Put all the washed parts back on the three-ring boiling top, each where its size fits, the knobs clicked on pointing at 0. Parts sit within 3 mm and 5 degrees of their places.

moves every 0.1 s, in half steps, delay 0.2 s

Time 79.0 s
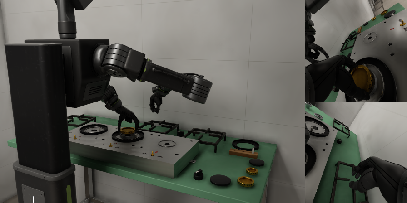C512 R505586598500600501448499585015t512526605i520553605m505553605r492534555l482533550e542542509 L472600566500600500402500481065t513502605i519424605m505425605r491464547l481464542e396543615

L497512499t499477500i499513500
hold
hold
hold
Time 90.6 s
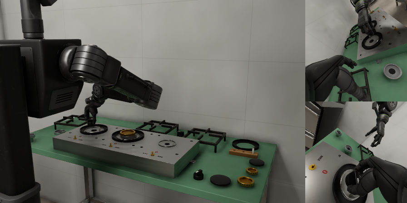C512 R426595581500600500428500570029t513516604i520558605m505558605r491535547l482535543e497550515 L378587625500600500400500498080t513507604i520414605m505414605r491466555l482468550e313516572

R544498428500448500500
R544498428498448501500
R543498427498446501500
R544498428498446501500
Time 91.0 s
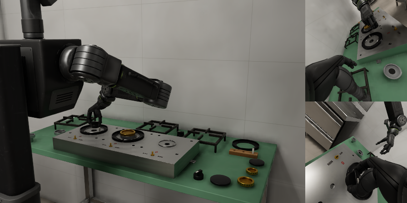C512 R433595570500600501411500546029t513516604i520558605m505558605r491535547l482535543e505547509 L378587625500600500400500498080t513507604i520414605m505414605r491466555l482468550e313516572

R544498428498446501500e531486466
R544500428498446501500e528486468
R543500427498446501500
R543500427498446501500
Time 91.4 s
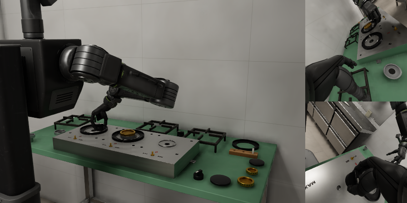C512 R440595559500600500402500519029t513516604i520558605m505558605r491535547l482535543e511546502 L378586625500600500400500498080t513507604i520414605m505414605r491466555l482468550e313516572

R544500428498446501500
R542500429500446500500
R542502429500446500500e519482480
R540508433499450498500e520472486
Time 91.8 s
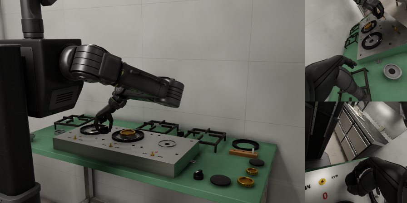C512 R447595549500600500401500490029t513516604i520558605m505558605r491535547l482535543e516544497 L378586625500600500400500498080t513507604i520414605m505414605r491466555l482468550e313516572

R535512441497454499500e518466492
R528516456497464499500e512472500
R519516468498474501500e505480504
R511512482500484500500
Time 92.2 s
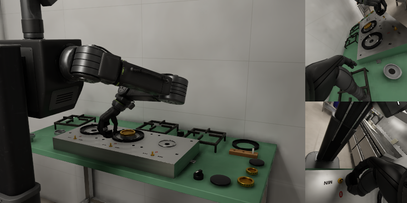C512 R453596539500600500407500463029t513516604i520558605m505558605r491535547l482535543e519540493 L378586625500600500400500498080t513507604i520414605m505414605r491466555l482468550e313516572

hold
hold
hold
R501500497
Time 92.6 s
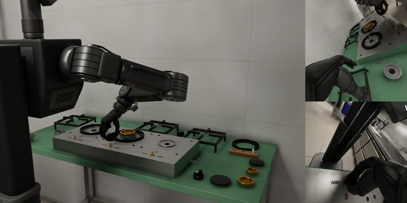C512 R455598536500600500411500455029t513516604i520558605m505558605r491535547l482535543e520538493 L378586625500600500400500498080t513507604i520414605m505414605r491466555l482468550e313516572

hold
R501502497
R501508497499498503500
R500514496
R500520496
R500524496501498502500
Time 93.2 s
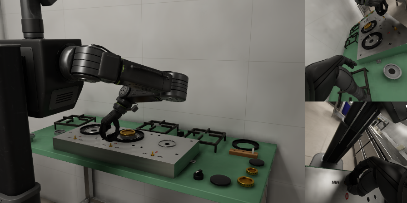C512 R455599536499600500411499454029t513516604i520558605m505558605r491535547l482535543e520538494 L378586625500600500400500498080t513507604i520414605m505414605r491466555l482468550e313516572

R501526497
R501526497
R501520497
hold
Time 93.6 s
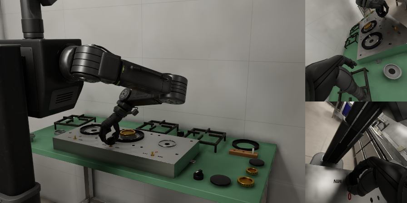C512 R455603536498600500411498454029t513516604i520558605m505558605r491535547l482535543e519540493 L378586625500600500400500498080t513507604i520414605m505414605r491466555l482468550e313516572

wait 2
Rt502516497i499492498m500493498r500501500
Rt501505499i500497499m500498499
Rt500499500i500501500m500501500r500499500
Rt500499500i500501500m500501500r500499500
Rt500498500i500502500m500502500
Rt500498500i500502500m500502500
